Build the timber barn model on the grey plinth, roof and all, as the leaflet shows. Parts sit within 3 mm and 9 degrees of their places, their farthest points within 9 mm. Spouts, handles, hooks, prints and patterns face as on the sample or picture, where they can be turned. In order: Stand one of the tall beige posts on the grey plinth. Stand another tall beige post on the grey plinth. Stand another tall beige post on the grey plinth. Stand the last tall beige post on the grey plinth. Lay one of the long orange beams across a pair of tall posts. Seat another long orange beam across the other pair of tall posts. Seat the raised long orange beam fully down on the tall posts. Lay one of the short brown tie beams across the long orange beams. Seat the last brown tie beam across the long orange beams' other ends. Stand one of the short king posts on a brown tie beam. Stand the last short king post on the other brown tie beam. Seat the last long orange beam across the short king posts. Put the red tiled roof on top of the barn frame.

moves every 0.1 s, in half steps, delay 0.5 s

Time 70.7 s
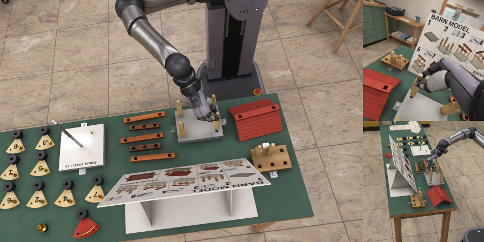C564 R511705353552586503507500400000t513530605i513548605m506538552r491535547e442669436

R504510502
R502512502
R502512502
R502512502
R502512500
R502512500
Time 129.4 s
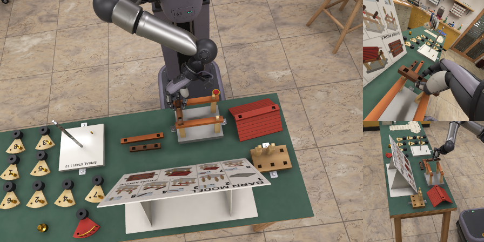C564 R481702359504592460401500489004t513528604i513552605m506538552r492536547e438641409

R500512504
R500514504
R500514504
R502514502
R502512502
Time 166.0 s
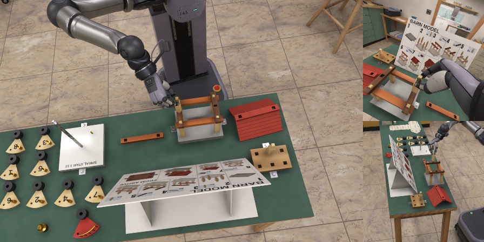C564 R480690359553585505506502400001t512529604i513547605m505538553r492536547e393658423

R502518500
R502518500
R502500500500500500500
hold
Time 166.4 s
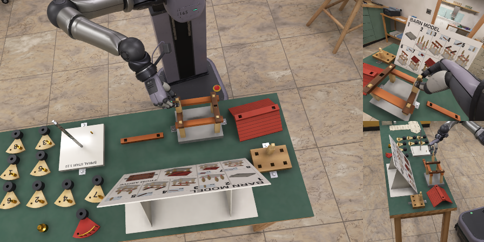C564 R480692359553585505506502400001t513529604i514547605m505538553r492536547e393659423

hold
hold
R502496502
hold
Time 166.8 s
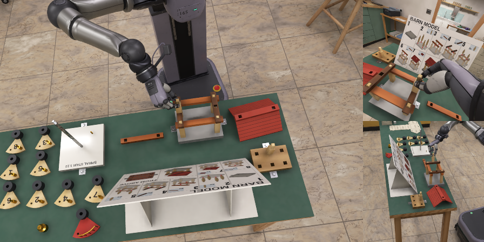C564 R480693359553585505506502400001t513529604i514547605m505538553r492536547e393659423

hold
R500500502500498500500
R500504504
R500508504498498498500t502509498i501492498
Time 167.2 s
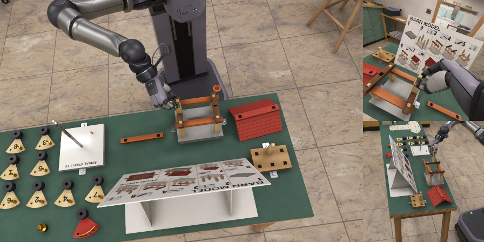C564 R480693358553585505506502400001t512529604i514547605m505538553r492536547e393659423

R500512504
R502516504
R502520502
R502524502
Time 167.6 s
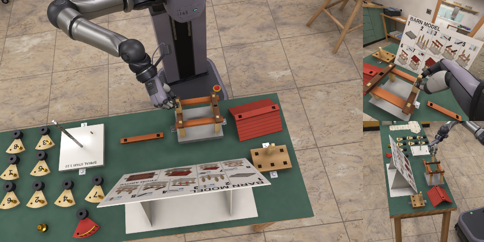C564 R480693359553585505507502400001t512529604i514547605m505538553r492536547e393659423

R502524500
R502526502
R502530502
R502534502t500508498i502491497
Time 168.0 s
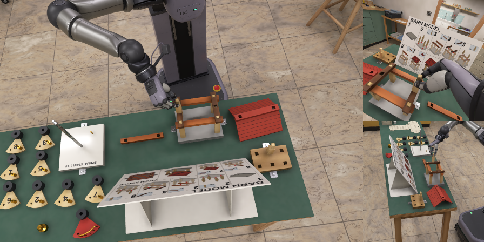C564 R480694359554584504507500400000t513529605i513547606m505538553r492536547e392661423

R502538502
R504540502
R504544502
R502502496500500500500
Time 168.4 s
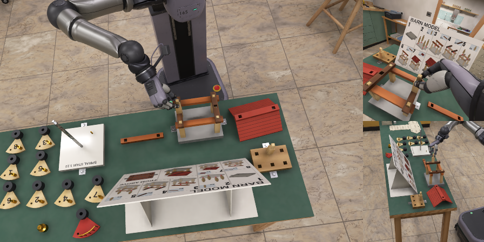C564 R480694359555584503507499400000t514529605i514547606m505538553r492536547e392661423

hold
R504502494
hold
hold
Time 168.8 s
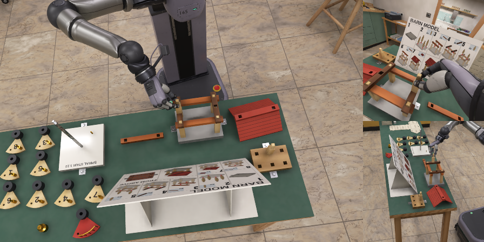C564 R479695359555583502507498400000t515529605i515547606m505538553r492536547e391662424

hold
hold
hold
R502502500
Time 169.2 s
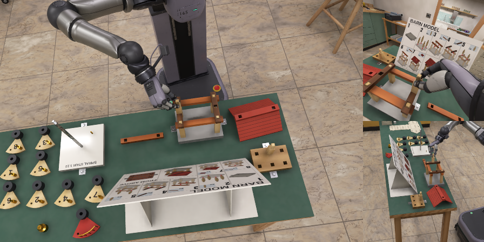C564 R480694359556583502507498400001t515529605i515546606m505538553r492536547e391662424

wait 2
Rt500507498i500494498
Rt500502499i500498499
Rt500499500i500501500
Rt500498500i500502500
Rt500497500i500503500
R502500500t500496500i500504500
Rt499491500i499511500m500500502r500499504
Rt498491499i499509500m500499506r500498505
Rt498495500m500499507r500498506
Rt499500500i499502500m500499506r500499505
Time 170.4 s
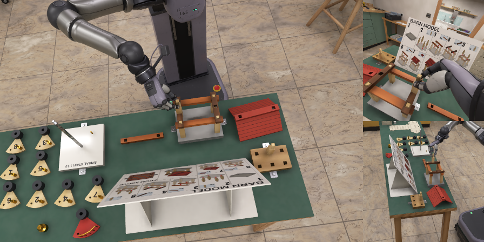C564 R480695358555583503507498400003t515527605i514548606m505538553r492536547e391662424

R502496500m500500504
R504480500t500502500r500500502
R508462499
R527442492m500500501r500500501
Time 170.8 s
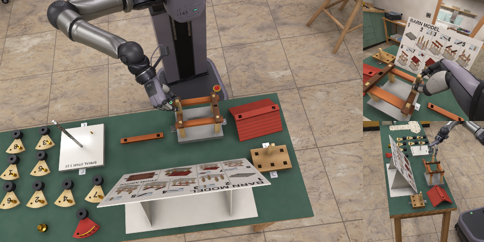C564 R480695358555583503507498400014t514520605i514556606m505537555r492535550e391661424

R549434484
R582454474500500502500
R607486466
R623516459502500502500
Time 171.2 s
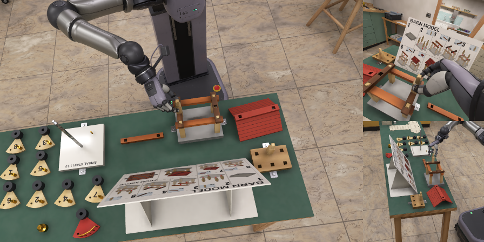C564 R480693358555583503507498400015t513520605i513559606m505536561r492534555e392661424

R628532458
R630540458
R632542458500500500500
R632542458
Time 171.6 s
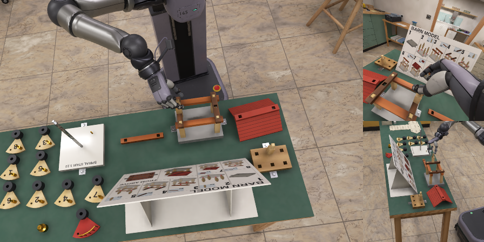C564 R486685356555583503507498400015t513520605i513559606m505536562r492534555e397654420

R632542456500502502500
R630542456
R632540458
R632540458
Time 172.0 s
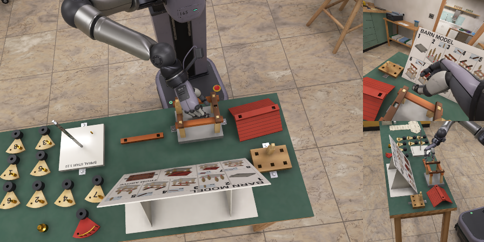C564 R508690348554584504507500400015t513520605i513559606m505536562r492534555e420645407

R625544459500500502500
R609554464
R586566472
R556566482
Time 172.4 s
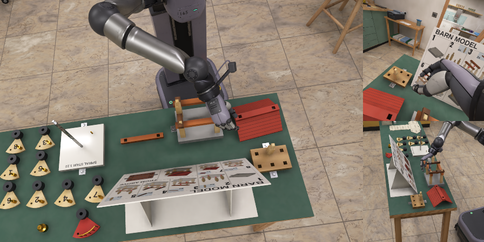C564 R527696341553585504507501400015t513520605i513559606m505536562r492534555e437647401

R527558490
R508538497
hold
hold
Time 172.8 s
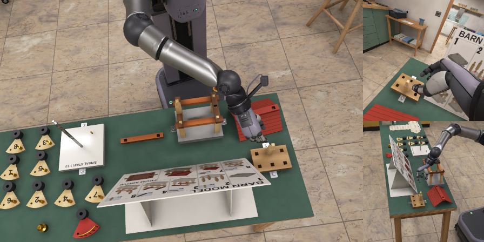C564 R549704334552585505507501400015t513520605i513559606m505536562r492534555e464659397

hold
hold
hold
hold
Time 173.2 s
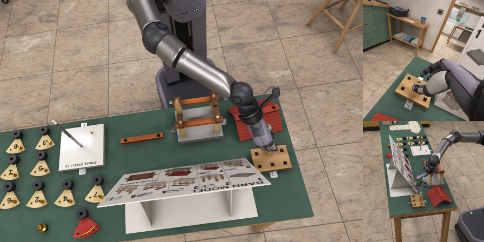C564 R554713332552585504507501400015t513520605i513559606m505536562r492534555e469664397

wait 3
R498508504498502500500
R498518506498502498500
R498528506
R500530504
R500528502
R500522502
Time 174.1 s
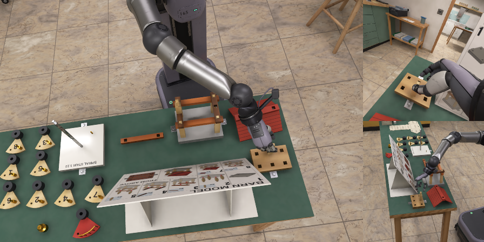C564 R554714332552585504507501400015t513520605i513559606m505536562r492534555e469664397

R500514502
hold
hold
Rt500505500i500495500
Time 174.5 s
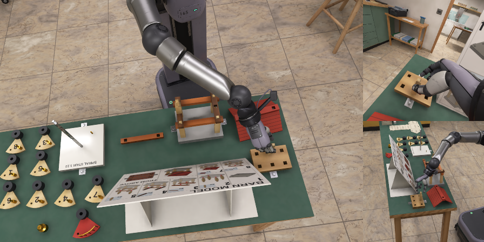C564 R554718332553585503506500400015t513520605i513559606m505536562r492534555e468666397

Rt500506500i500494500
Ri500494500
Rt499505500i500494500
Rt500505500i501494500
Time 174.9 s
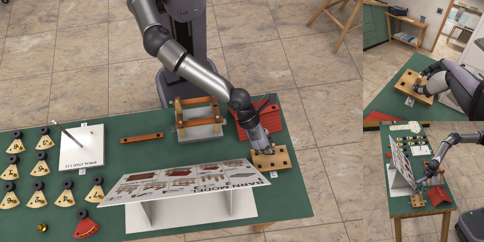C564 R554721332553585503506500400015t513520605i513559606m505536562r492534555e469667397

Rt500505500i501494500
Rt500506500i501493500
Rt500502499i500497499
Rt500506498i501493497m500500499r500500499
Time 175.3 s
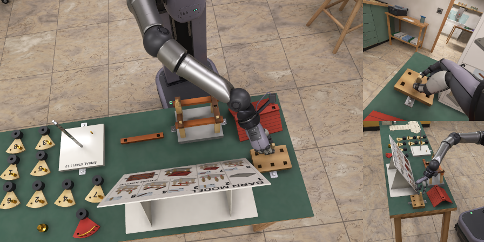C564 R554721332553585503506500400008t513525605i513554606m506536562r492534555e469667397

Rt501510496i502490495m500500497r500500497
Ri502491497
Ri501491497m500500497
Rm500500497r500500498
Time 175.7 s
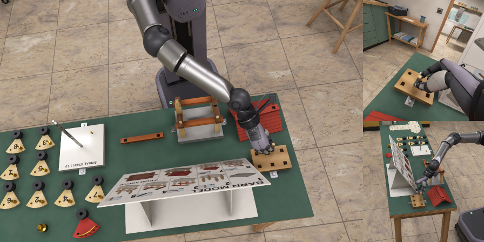C564 R554721332553585503506500400001t513529605i513549606m505536562r492534555e469667397

Ri501490496r500500498
hold
Ri502490497m500500497r500500498
hold
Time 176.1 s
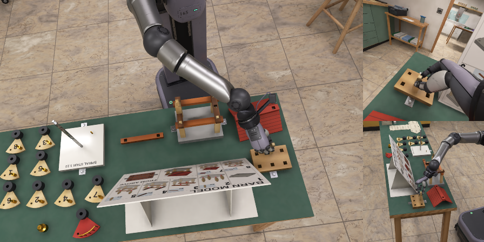C564 R554721332553585503506500400000t513530604i514547605m506536560r492534553e469667397

R500492502
R500478502m500500498r500501498
R500460502
R500444504
